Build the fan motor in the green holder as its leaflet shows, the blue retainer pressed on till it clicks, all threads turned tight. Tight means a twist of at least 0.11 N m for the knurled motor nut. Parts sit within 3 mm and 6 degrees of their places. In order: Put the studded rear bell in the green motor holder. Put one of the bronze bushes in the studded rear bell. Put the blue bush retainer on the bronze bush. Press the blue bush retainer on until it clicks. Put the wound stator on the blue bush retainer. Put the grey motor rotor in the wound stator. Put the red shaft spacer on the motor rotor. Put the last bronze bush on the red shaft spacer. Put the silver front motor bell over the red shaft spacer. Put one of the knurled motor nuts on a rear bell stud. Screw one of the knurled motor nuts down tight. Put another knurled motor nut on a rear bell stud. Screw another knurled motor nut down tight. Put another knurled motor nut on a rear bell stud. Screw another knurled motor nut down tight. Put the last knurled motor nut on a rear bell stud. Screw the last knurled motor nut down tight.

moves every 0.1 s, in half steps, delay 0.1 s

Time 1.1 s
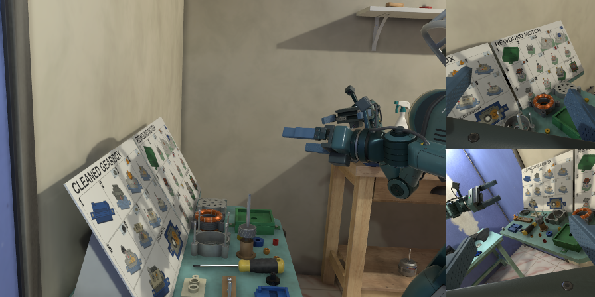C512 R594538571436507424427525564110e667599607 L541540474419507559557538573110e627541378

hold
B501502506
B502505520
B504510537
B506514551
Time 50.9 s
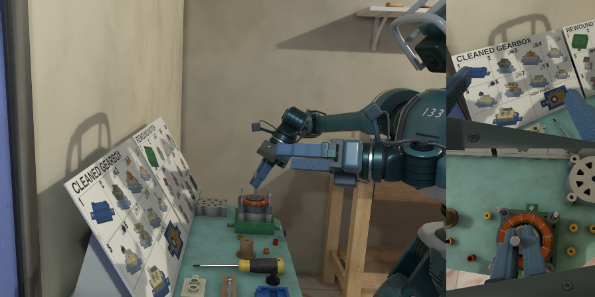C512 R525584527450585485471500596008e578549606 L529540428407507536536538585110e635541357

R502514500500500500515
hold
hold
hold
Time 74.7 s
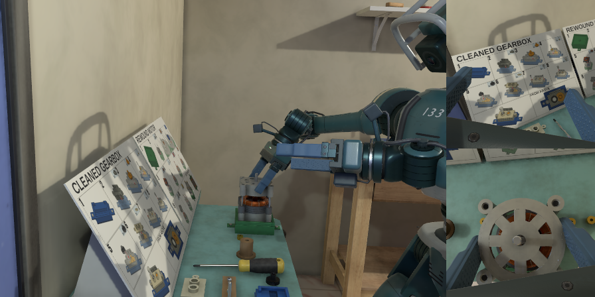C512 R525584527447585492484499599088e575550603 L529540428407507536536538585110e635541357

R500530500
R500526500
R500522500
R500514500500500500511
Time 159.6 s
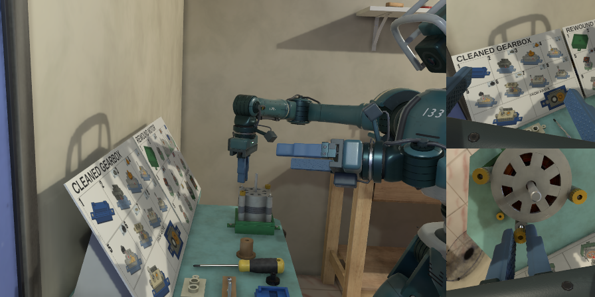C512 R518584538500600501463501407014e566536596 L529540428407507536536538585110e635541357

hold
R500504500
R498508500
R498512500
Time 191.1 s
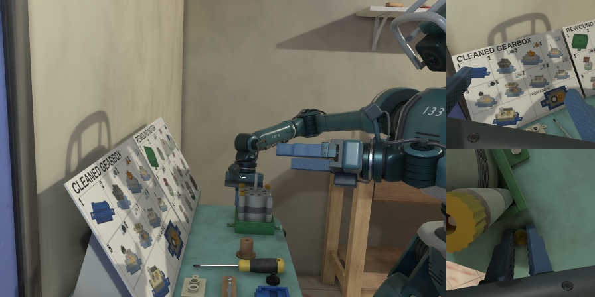C512 R520613548497599484403500522015e578548606 L529540428407507536536538585110e635540357

hold
R500490500
R500470500
R500446500500502500500
R500424500
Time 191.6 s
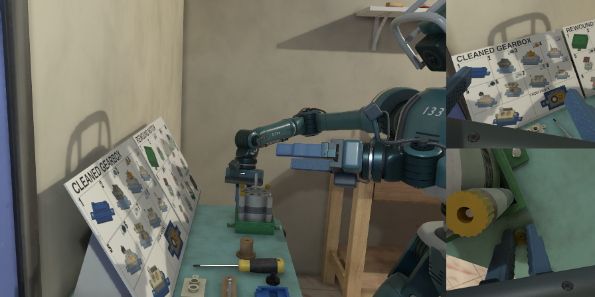C512 R520609549496599484403500522015e578547607 L529540428407507536536538585110e635540357

R500408500500504500500
R500400500500504500500
R500400498500504500500
R504402492500506498500
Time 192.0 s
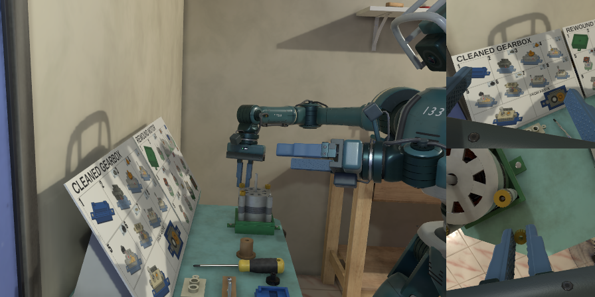C512 R519589549495599484403500525015e578541608 L529540428407507536536538585110e635540357

R514412474500506498500
R526428452500506500500
R536450432500506500500e476476480
R541476418e472484474
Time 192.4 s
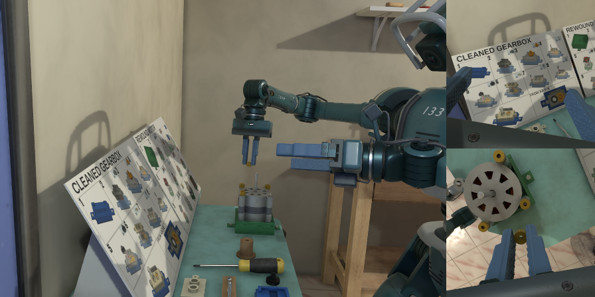C512 R522572543495599484404500529015e575535606 L529540428407507536536538585110e635540357

R545500414500504500500e470496470
R545518414498506500500e470504466
R538536428498506500500
R526554452500504498500
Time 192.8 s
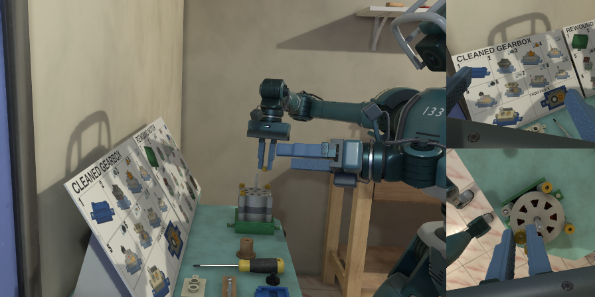C512 R533572523494599484406499534015e569533599 L529540428407507536536538585110e635540357

R514558474500504498500
R504546490
R502528498
hold
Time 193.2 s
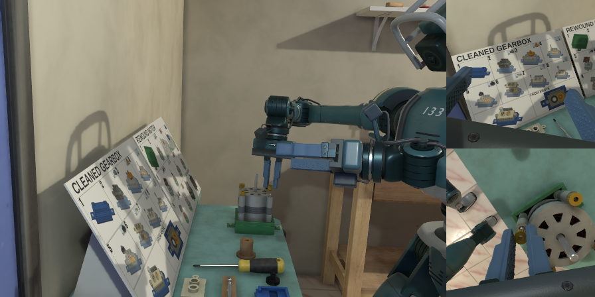C512 R536583518494599485407500536015e567538596 L529540428407507536536538585110e635540357

hold
hold
R498502500
R498508500
R500512500
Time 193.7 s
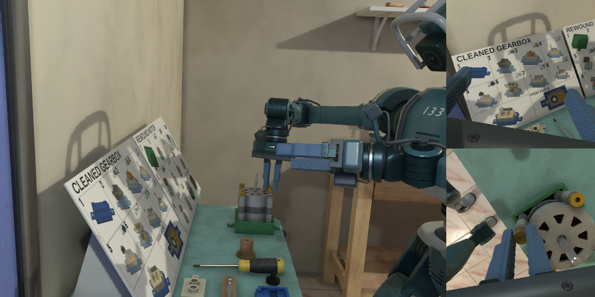C512 R536584518494599484407500536015e567539596 L529540428407507536536538585110e635540357

R500512500500500502500
R500510500
R500508500
hold
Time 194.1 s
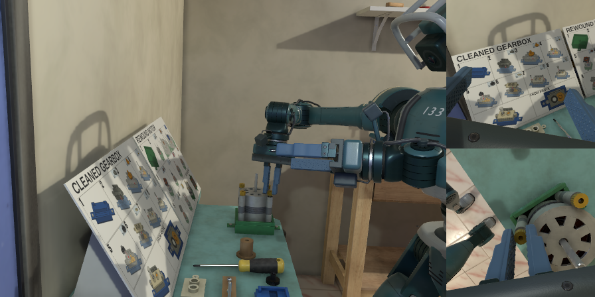C512 R536586518493599484407499536015e567540597 L529540428407507536536538585110e635540357

hold
R500502500500500500510
R500502500500500500509
hold
hold
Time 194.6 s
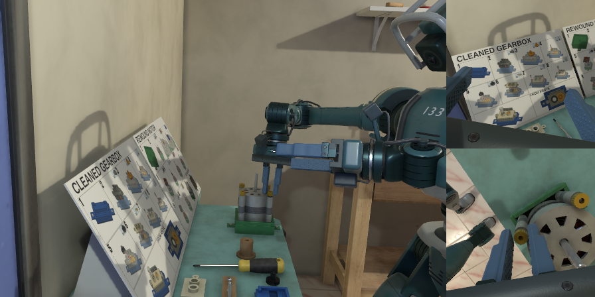C512 R536586518493599484407499536023e567540597 L529540428407507536536538585110e635540357

R500500500502500498500
R500500502506500496500
R500500502512500496500
R500500502518500494500
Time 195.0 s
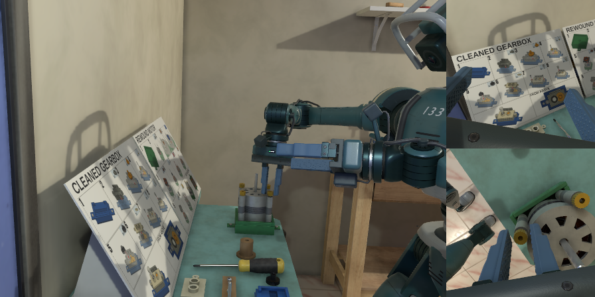C512 R536586518495599486407500536024e566540596 L529540428407507536536538585110e635540357

R500500502518500494500
R500500502514500494500
R500500502510500496500
hold
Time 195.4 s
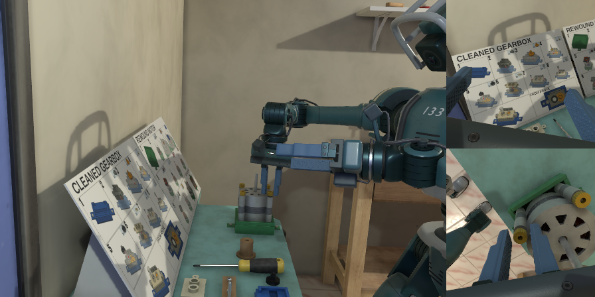C512 R536586519499600499407500536024e562538590 L529540428407507536536538585110e635540357

hold
R500500500500456500500
R500502500500412500500
R500502500500396500500
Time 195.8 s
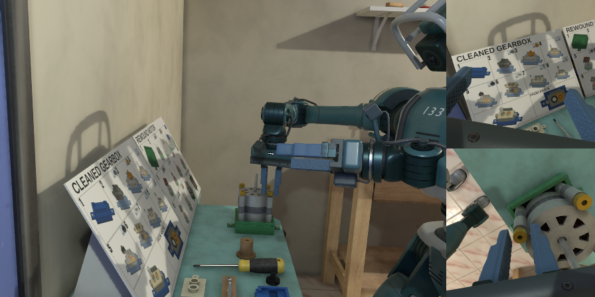C512 R536586519500600501403499523024e562538589 L529540428407507536536538585110e635540357

R500500500500396500500
R500500500500396500500
R500500500500394500500e500494500
R500500500500394500500
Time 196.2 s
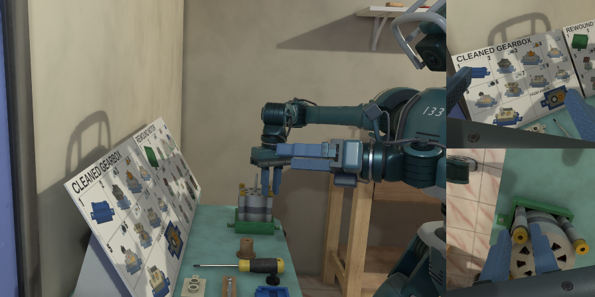C512 R536587519499600501415500447024e562538589 L529540428407507536536538585110e635540357

R500500500500394500500
R500502500500394500500
R500500500500396500500
R500500500500396500500
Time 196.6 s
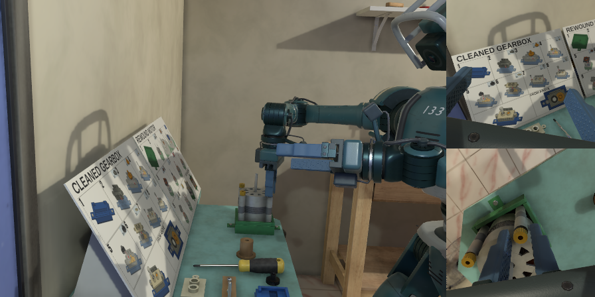C512 R536587519499600501479500402024e562537589 L529540428407507536536538585110e635540357

R500500500500394500500
R500500500500394500500e500490502
R500500500500410500485
R500500500500488500500
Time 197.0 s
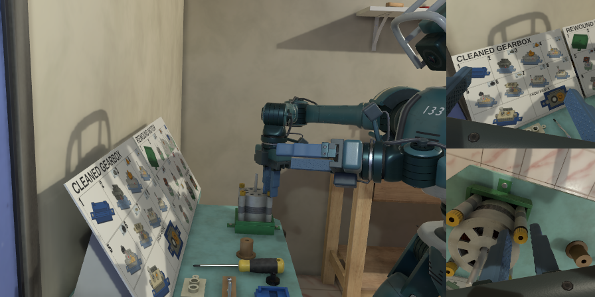C512 R536587519499600500555501417024e562537590 L529540428407507536536538585110e635540357

R500500500500570500500
R500500500500606500500
R500500500500614500500
R500500500500614500500
